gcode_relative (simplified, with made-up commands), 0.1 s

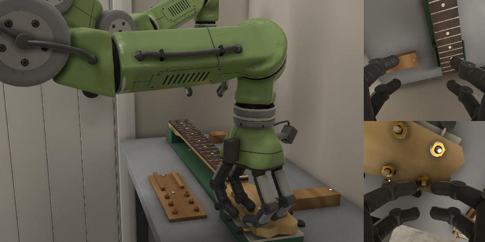R 395 -141 916, -1 0 -100, 42 -91 0, 15, tips 19 -15 130, 18 15 130, -18 14 130, -18 -14 130. L 482 412 1015, 0 0 -100, -97 26 0, 66, tips 19 41 146, 18 -41 146, -18 -41 146, -18 41 146. Base. Camera 159 -706 1222, 22 94 -24, 97 -23 0

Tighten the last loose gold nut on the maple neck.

T1 G91 G1 X0.1 Y-0.5 Z-0.6 A0.0 B0.1 C1.2 S14.5
T2 G91 G1 X0.0 Y0.0 Z0.0 A0.0 B0.0 C0.0 S66.5
